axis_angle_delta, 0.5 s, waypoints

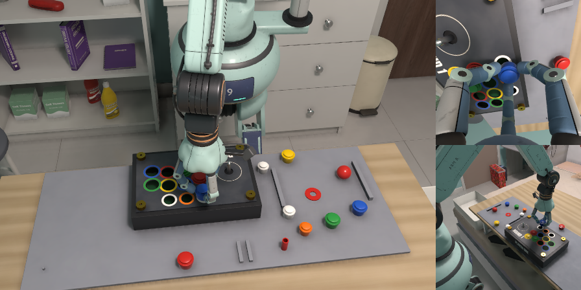R 474 -82 881, 1 0 -100, 77 -63 1, 28, tips 0 -21 146, 19 11 146, -20 12 146. Base. Camera 1059 -87 1583, -71 4 -70, 5 100 1

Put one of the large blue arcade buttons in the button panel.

position: -4.9 -4.1 0.1; rotation: -0.03 0.08 1.00 8.8; gripper: 1.3; thumb: 0.0 0.9 -0.4; index: -1.1 -0.7 -0.6; middle: 1.1 -0.6 -0.5
base: 0.0 0.0 0.0
